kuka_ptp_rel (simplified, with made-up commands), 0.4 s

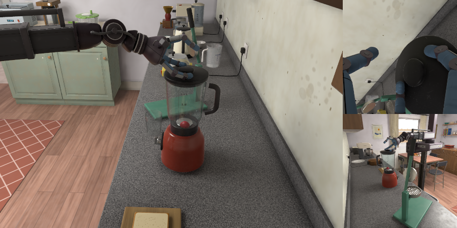R joints 77 68 92 -24 -25 -154, 191 -812 404, 3 -92 -39, -1 39 -92, 86, tips 0 -48 146, 46 26 147, -44 26 147. Torso joints 940. Camera -603 -652 692, 85 -11 -51, -13 -99 1

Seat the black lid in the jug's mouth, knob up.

PTP_REL {A1 0.03, A2 0.3, A3 0.3, A4 0.42, A5 -0.26, A6 -0.35}
GRIP(87.2)
SET_thumb({thumb_x 0.0, thumb_y -4.4, thumb_z 0.0})
SET_index({index_x 0.3, index_y 0.3, index_z 0.0})
SET_middle({middle_x -1.4, middle_y 0.5, middle_z 0.0})
